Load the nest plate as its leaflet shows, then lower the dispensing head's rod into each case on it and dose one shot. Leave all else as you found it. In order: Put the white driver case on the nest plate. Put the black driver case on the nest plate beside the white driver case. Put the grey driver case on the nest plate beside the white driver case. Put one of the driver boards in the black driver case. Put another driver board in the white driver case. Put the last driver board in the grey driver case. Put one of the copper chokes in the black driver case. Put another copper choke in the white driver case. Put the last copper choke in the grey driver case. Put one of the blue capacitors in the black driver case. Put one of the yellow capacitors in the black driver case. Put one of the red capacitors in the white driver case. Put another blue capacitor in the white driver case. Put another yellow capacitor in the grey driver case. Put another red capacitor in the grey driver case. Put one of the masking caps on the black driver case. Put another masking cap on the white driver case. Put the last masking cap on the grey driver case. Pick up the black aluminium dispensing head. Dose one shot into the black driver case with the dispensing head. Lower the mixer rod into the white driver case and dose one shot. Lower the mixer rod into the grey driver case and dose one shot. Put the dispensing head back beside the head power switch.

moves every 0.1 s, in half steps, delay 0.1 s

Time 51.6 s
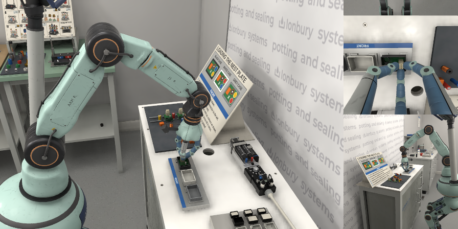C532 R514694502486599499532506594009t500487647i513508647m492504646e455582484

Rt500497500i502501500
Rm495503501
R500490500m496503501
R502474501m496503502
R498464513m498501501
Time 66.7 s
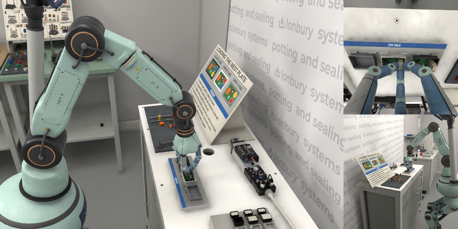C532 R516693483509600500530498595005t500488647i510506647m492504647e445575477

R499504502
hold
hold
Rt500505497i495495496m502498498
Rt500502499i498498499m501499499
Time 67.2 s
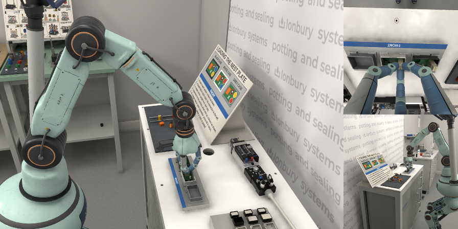C532 R516694483509600500530498595005t500488647i510505647m492504647e445575477

Rt500499500i501500500m499501500
Rt500497500i503501500m497502500
Rt500495500i505502500m496503500
Rt500494500i506503500m494504500
Rt500497500i504502500
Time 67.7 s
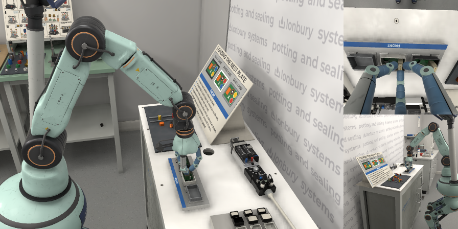C532 R516694483508600500530498595013t500483647i513507647m488506647e445575477

Rt500500499m497502500
R500496500t500502500i500500499m499501500
R501482498t500501500i499500500
R502464504
R500458529
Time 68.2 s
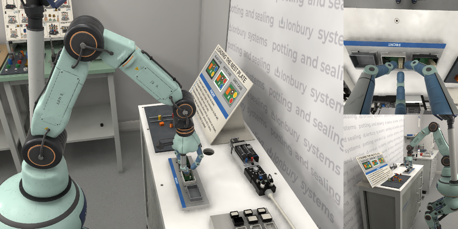C532 R516691483509600500530498595019t500483647i515509647m485509647e444574477

R499464557
R499478585501500503500
R497490603499500504500
R497498610499502504500
R497500610
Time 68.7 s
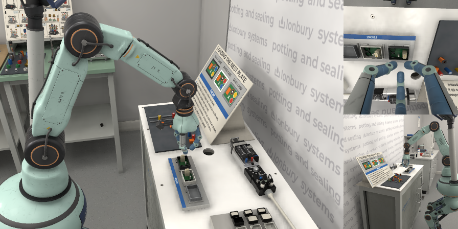C532 R516684503507600499530499595018t500483647i515509647m485509647e442574481

R498500613503500502500
R499500612502500504500
R497500610
R497502610
R497502610502500504500
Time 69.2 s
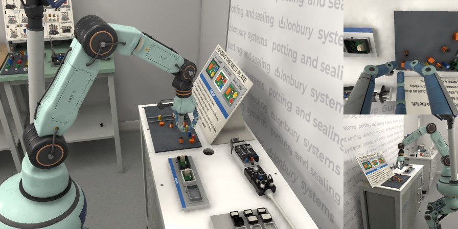C532 R515684534504600499531500595018t500483647i515509647m485509647e448579492

R497500610502502504500
R499500612
R498502613502500501500
R496504612502500504500
R498506609502502504500
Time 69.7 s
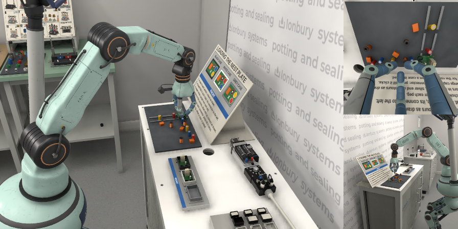C532 R514685564502600499532500595018t500483647i515509647m485509647e454588507

R499512597
R499520583502500501500
R497526555
R499528531
R500518512
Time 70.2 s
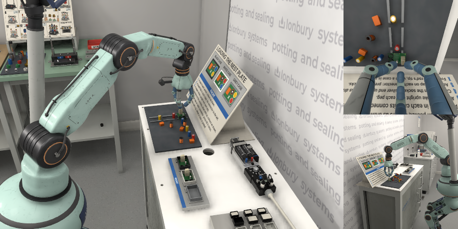C532 R513689585500600499532501595018t500483647i515509647m485509647e458602522

hold
hold
hold
hold
R502510501t500496500i504502500m497502500
R502518501500502500500
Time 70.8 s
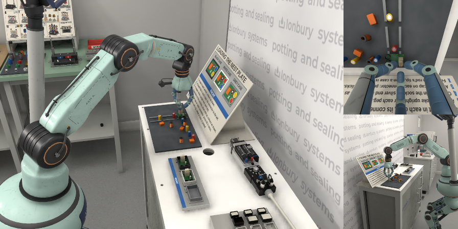C532 R513691586500600500532500595019t500482647i515509647m485509647e458604523

R503518499m497502500
R501514498
R500508500
hold
hold
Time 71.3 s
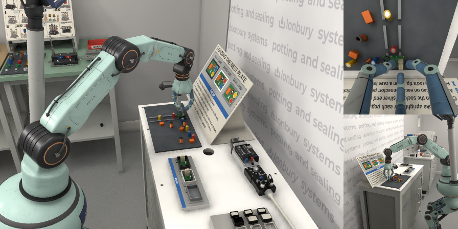C532 R513695586500600500533500594027t500479647i519511647m481511647e459605524

hold
Rt500505500i495497500m505497500
hold
Rt500506500i495497500
Rt500505500i495497500m505497500
Rt500505500i495497500m505497500
Rt500505500i495497500m505497500
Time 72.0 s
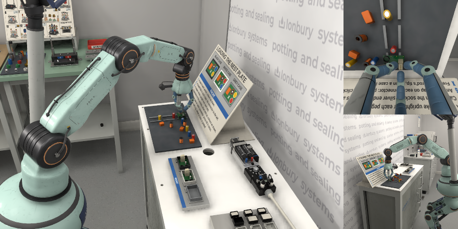C532 R513695586500600500533500594014t500485647i513508647m486508647e459605524

Rt500501499i499499499m505497499
R500502500i499499499m505497500
Rm505497500
Rt500504499i495497498m502499499
R500490500t500507498i491495496m504498496
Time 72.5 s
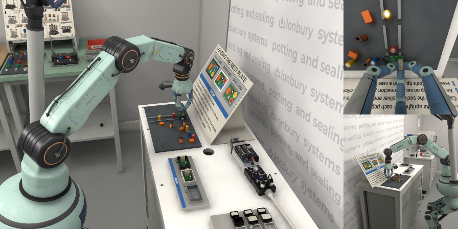C532 R513695586500600500533500594007t500487646i512507647m493504647e459605524

R500472500t500506498i493496496m502499497
R500454488i494495497m503498497
R503446471t500504498m504498498
R504452443
R505468412
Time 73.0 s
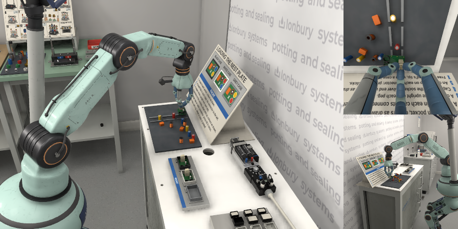C532 R514686583500600500533500594005t500488647i510507647m493504646e458601521

R507484395i494494496
R507494390t500505498
R507498390t500506497i493493495m505497497
R507498390
R507500390
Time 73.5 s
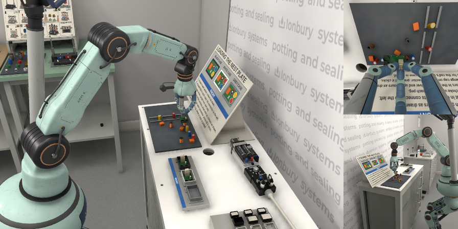C532 R515682556500600501533499594005t500488647i510507647m493504646e454587504

R506500392m505498497
R507500390
R507498390
R506498392
R507500390
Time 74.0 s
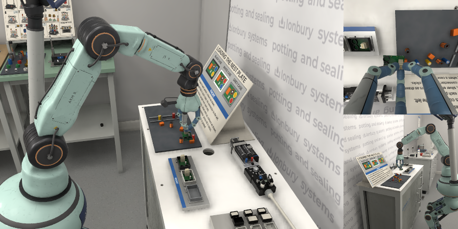C532 R517682526500600501533499594004t500488646i510507647m493504646e449579490

R507500390
R506500392
R507500390497498501500
R506500392
R508500393500500500500
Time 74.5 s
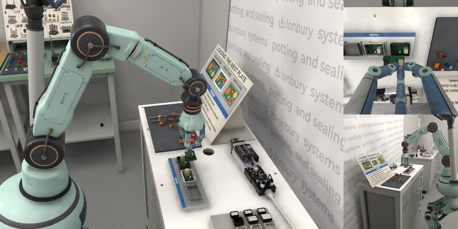C532 R519682496500600500532500595004t500488646i510507647m493504646e446576480

R507502390i494492496m504498498
R507508397
R507516409
R504522436
R502528468
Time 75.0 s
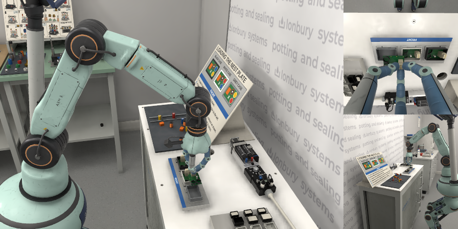C532 R521684468500600501532499595004t500488646i510506647m493504646e447576473

R501526491
R501514498
hold
hold
hold
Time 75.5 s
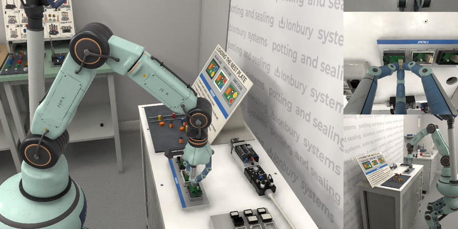C532 R521688464500600500532500595004t500488646i510506647m494504646e450577472

hold
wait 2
R500500500501498506500
R501498498506496513500m503498498
R504498498507496519500
R501500498507496522500
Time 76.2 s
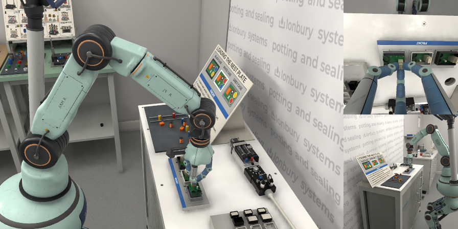C532 R521688464491600503530500595004t500488646i510506647m493504646e453580471

R501500498507494522500
R501500498509494523500
R501502498507496519500
R501504498
R500506500i493493495m502499499
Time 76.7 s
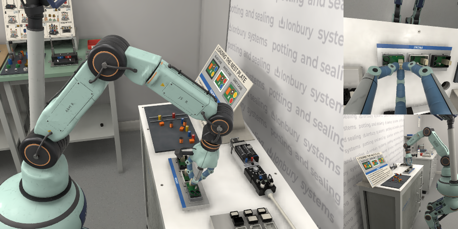C532 R521688464475597508527499596004t500488646i510506647m493504646e461585469

R499506502
R500506500
R504502498
R508500495
R508500495
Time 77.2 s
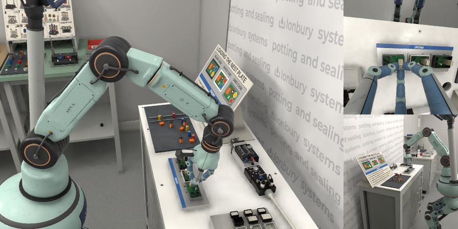C532 R521689463475597508527499596005t500488646i510506647m493504646e462586469

R506502499498500499500
R502504501494500498500
R499506504489498498500i494493496m501499499
R498506506488498497500t500504498i495494497m500499500
R499504504488502497500
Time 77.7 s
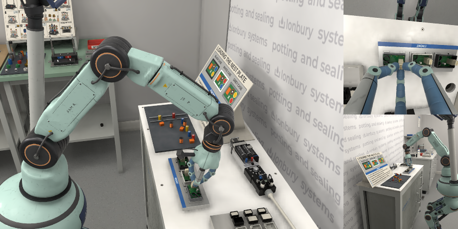C532 R522690463476597503526504596005t500488646i510506647m493504646e462586470

R502502504489508498500m501500500
R501502503494510494500t500505498
R494502501500504486500
R489502498504500479500
R489500498505500477500
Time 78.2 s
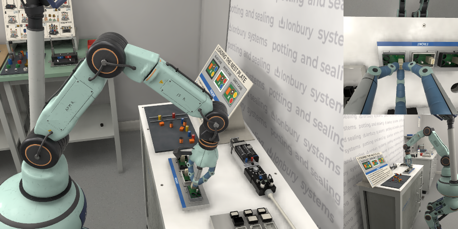C532 R522691464484599499531506595005t500488647i510506647m492504646e460584471

R491502499504500483500
R496506499501500491500
R497510501
R499510502
R499510502
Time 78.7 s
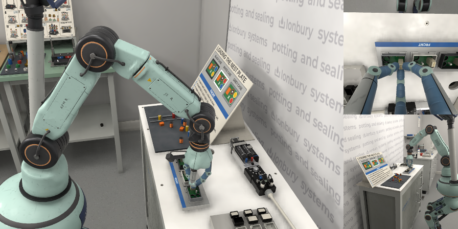C532 R521693464495600501532501595005t500488647i510506647m492504646e453580471

R498508499
R498506499
hold
hold
hold
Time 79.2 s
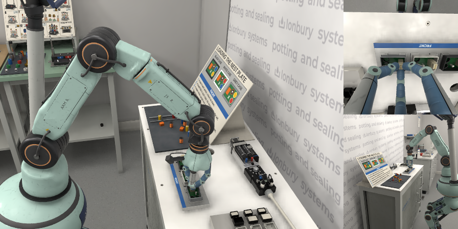C532 R520694464495600501531501595005t500488647i510506647m493504646e454580471

Rt500503499i497497499
Rt500501500i499500500m501500500
Rt500498500i502501500m498501500
Rt500496500i504502500m496502500
Rt500494499i505502499m493504500
hold
Rt500498500m495503500
Ri501500500
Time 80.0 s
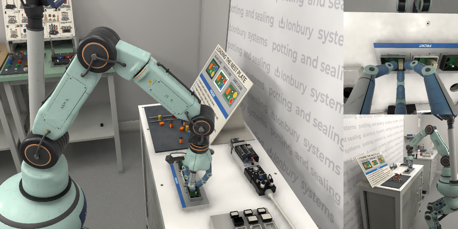C532 R520694464495600501531501595017t500482646i515509647m487507646e454580471

R500490500
R500472500
R498462513500498500500
R494462534
R493470551500490500500
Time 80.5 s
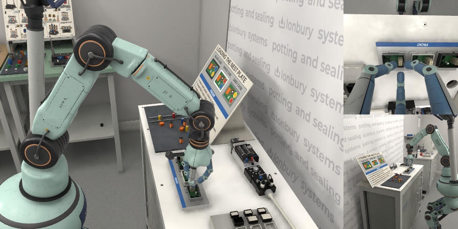C532 R520689465495600501531501595020t500482647i516509647m484509646e452579472

R493484558501476498500
R493494562501466498500
R489498572501464498500
R490498582501464498500
R490498589501462498500
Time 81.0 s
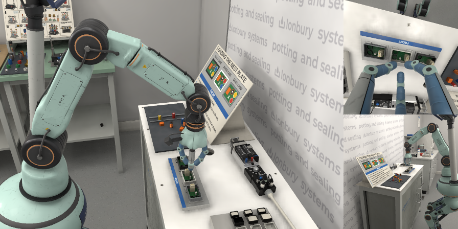C532 R518685481496600500509501600020t500482647i516509647m484509646e447576476

R487500592503462499500
R486500594503462499500
R487500592501464498500
R489500591502464497500
R489502583504462498500
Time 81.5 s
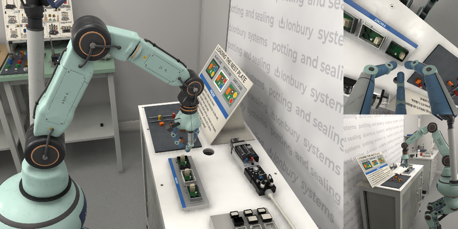C532 R515685506498600499474501597020t500482647i516509647m484509646e446576483

R489502567503462499500
R493504555501464498500
R494504542501468498500
R494508539503478499500
R493514551503490499500
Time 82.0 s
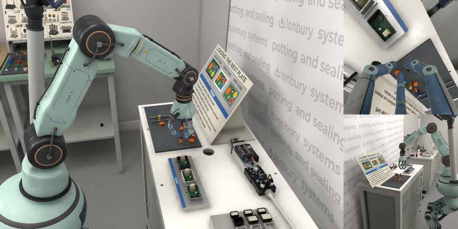C532 R513685523500600499443501582020t500482647i516509647m484509646e447578489

R495520552
R495526537500500500500
R496522517
R498510506
hold
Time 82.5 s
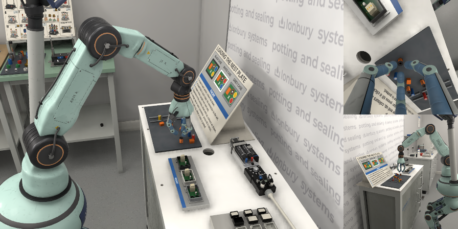C532 R511690534500600500440500580020t500482647i516509647m484509646e450581494

hold
hold
hold
R502510501t500495500i504502500m496502500
R504520501
R503526499i503502500
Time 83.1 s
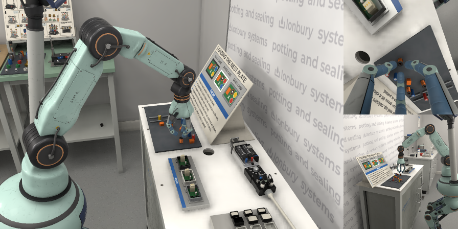C532 R511692534500600500440500580024t500480647i517510647m483510646e451581494

R500526500t500499500
R500522500
R500516500
R500510500
hold
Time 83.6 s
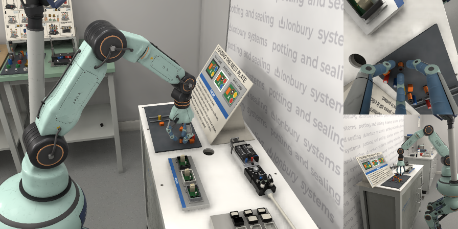C532 R512698534500600500440500580028t500477647i519511647m481511646e453583496

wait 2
Rt500505500i495497500m504498500
hold
Rt500505500i495497500
Rt500505500i495497500m504498500
Rt500505500i495497500m504498500
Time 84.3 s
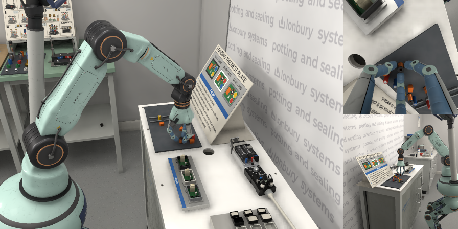C532 R512698534500600500440500580019t500482647i515509647m484509646e453584496

Rt500505500i495497500m504498500
Rt500505500i495497499m504498500
Rt500503498i496498497m503498498
Rt500504497i494496496m506496496
hold
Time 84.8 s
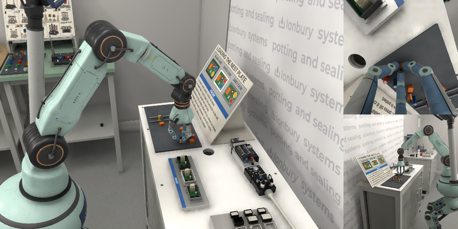C532 R512698534500600500440500580011t500487647i511506647m486508647e453584496

Ri495497497
Rm505497498
R500490500
R500472500
R501454491
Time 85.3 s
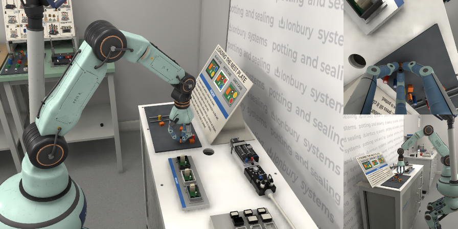C532 R512697534500600500440500580011t500487646i510506646m487508646e453583496

R501440477
R502444449
R506464418
R506484399
R508496393499502502500
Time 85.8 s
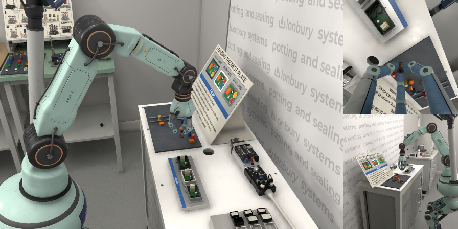C532 R512685523500600500440500580011t500487646i510506646m487508646e447577489

R506506399
R506516413500502500500
R506526437
R504532469
R501528491
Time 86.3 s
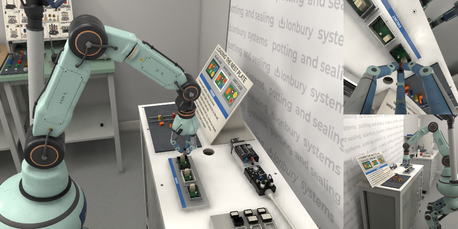C532 R514688498499600501441499581011t500487646i510506646m487508646e446576481

hold
R500502500498500499500i496498498m505496497
hold
hold
hold
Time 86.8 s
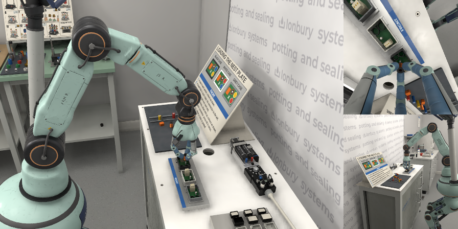C532 R514691498500600500441500581010t500487646i510506646m487507646e447576481

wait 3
R500504500
R501506498
R501506498
R501506498
R498508499
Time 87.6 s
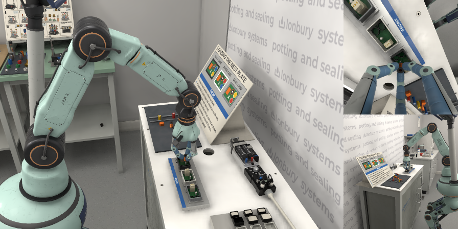C532 R515692497500600500441500581011t500487646i510506646m487507646e447577481

R498508499
R500508500
R500508500
R500508500
R500506500
